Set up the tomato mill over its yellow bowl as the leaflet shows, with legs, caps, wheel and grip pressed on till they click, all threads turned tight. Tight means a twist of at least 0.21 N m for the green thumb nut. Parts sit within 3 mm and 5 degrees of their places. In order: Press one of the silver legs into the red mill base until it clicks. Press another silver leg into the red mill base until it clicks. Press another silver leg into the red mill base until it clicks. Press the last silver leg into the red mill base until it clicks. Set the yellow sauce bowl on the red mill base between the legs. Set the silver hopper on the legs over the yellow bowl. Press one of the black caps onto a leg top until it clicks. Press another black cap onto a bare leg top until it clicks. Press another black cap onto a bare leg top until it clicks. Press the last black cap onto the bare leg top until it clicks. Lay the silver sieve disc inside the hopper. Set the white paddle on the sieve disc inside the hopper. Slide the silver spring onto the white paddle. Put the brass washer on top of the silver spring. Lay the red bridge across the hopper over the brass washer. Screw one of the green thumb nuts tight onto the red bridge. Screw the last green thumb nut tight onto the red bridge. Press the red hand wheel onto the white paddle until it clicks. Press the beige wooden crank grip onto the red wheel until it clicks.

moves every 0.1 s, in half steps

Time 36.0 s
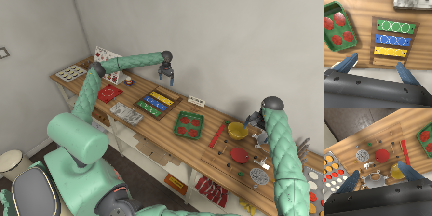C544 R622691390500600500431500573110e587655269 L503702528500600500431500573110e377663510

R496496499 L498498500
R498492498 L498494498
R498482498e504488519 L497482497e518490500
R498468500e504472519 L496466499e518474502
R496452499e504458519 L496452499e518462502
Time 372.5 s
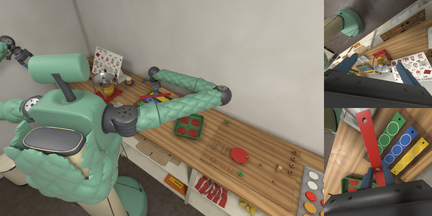C544 R479724514500600499486501599028e580659434 L254671536542590505488500599110e198666419

R405476549502518500500e445484623
R404476549502518500500e439486620
R403474551502518500500e439488614
R407478550500518502500e434492606
R408476548500518502500e429488601
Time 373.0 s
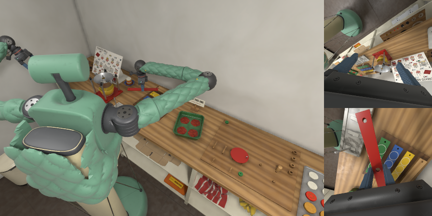C544 R453719528500600499503501600028e565655464 L254671536542590505488500599110e198666419

R406476547502518500500
R406476547502516500500
R405474549500516500500
R405476549500518500500
R405478549502518500500e411490581
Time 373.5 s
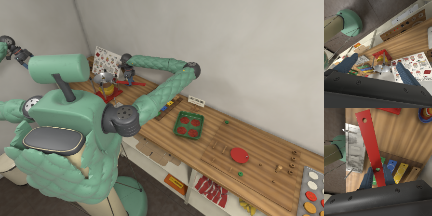C544 R427713542500600499520500598028e544652488 L254671536542590505488500599110e198666419

R405480549502520500500e408490576
R408482548502518500500e407492570
R406486547502516500500e402496567
R405486549502516502500e399494562
R403490551500518502500
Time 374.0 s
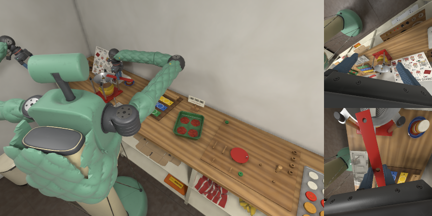C544 R401710556500600500536500593028e520649505 L254671536542591505488500599110e198666419

R403492551500518500500
R405494549502516500500
R403494551502518500500
R405494549502518500500
R406496547502518500500
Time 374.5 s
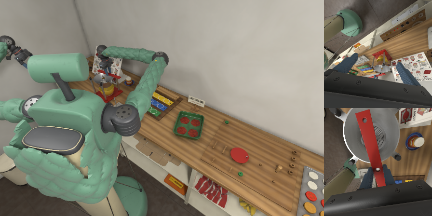C544 R377709569501600499549500587028e494649517 L254671536542590505488500599110e198666419

R408498548502516500500
R422504540502514500500
R440510530502512502500
R470516516
R493518505
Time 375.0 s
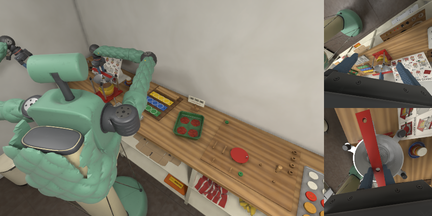C544 R358713578500600500559500581028e473651522 L254671536542590505488500599110e198666419

R504510499
hold
hold
hold
hold
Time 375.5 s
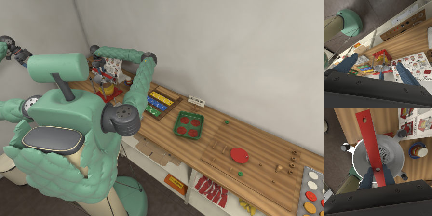C544 R359714578500600500559500581028e473652522 L254671536542590505488500599110e198666419

hold
R505496497
hold
hold
R503496497
hold
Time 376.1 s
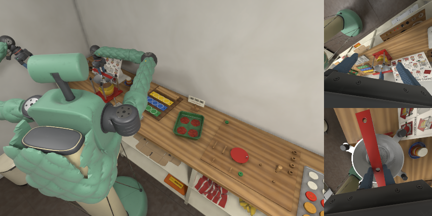C544 R359714578500600500559500581028e474652522 L254671536542590505488500599110e198666419

hold
R503498497
R503502497
R503506497
R501508496
R500508498
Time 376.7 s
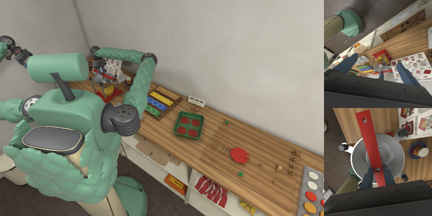C544 R359716578500600500559500581028e474653522 L254671536542590505488500599110e198666419

R502508498
R503508497
R503508497
R503506497
R503506497
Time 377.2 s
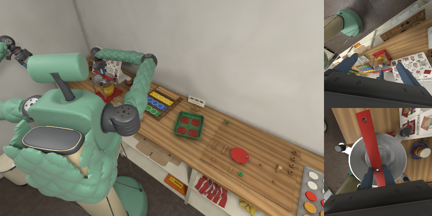C544 R359719578500600500559500581028e474655522 L254671536542590505488500599110e198666419

R501506496
R500508498
R500508498
R502506498
R503506497
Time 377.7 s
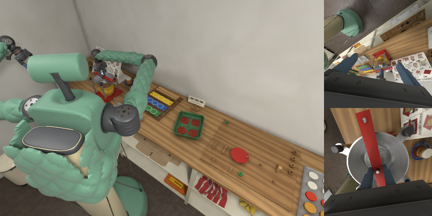C544 R359722578500600500559500581028e473656522 L254671536542590505488500599110e198666419

R503508497
R503508497
R502508498
R500504498
hold
